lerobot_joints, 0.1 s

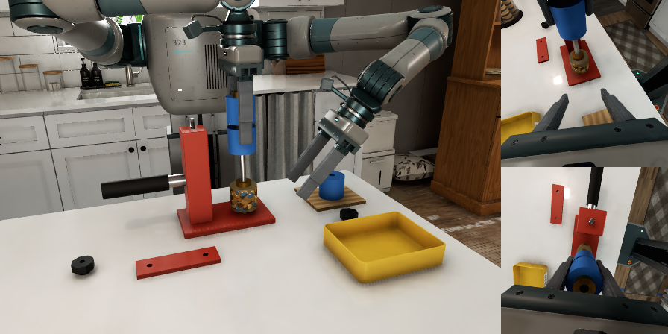R joints 104 13 -91 96 104 -91 -12, 560 31 180, 0 0 -100, -100 -9 0, 56. L joints 98 51 -111 107 -58 48 125, 566 150 62, -5 -61 -79, -100 8 0, 80. Torso joints 727. Base. Camera 1287 -101 388, -92 19 -35, 21 98 -2
{"right_j1.pos": 104.1, "right_j2.pos": 12.5, "right_j3.pos": -91.1, "right_j4.pos": 95.9, "right_j5.pos": 103.5, "right_j6.pos": -90.6, "right_j7.pos": -12.1, "right_grip.pos": 44, "left_j1.pos": 98.0, "left_j2.pos": 51.3, "left_j3.pos": -110.7, "left_j4.pos": 107.3, "left_j5.pos": -57.9, "left_j6.pos": 48.2, "left_j7.pos": 124.8, "left_grip.pos": 63, "t1.pos": 726.6, "forward.pos": 0.0, "left.pos": 0.0, "turn_left.pos": 0.0}

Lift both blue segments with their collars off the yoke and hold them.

{"right_j1.pos": 107.5, "right_j2.pos": 12.1, "right_j3.pos": -88.3, "right_j4.pos": 93.3, "right_j5.pos": 107.1, "right_j6.pos": -94.3, "right_j7.pos": -13.3, "right_grip.pos": 35, "left_j1.pos": 98.0, "left_j2.pos": 51.3, "left_j3.pos": -110.7, "left_j4.pos": 107.4, "left_j5.pos": -58.0, "left_j6.pos": 48.1, "left_j7.pos": 124.8, "left_grip.pos": 63, "t1.pos": 726.7, "forward.pos": 0.0, "left.pos": -0.1, "turn_left.pos": 0.0}
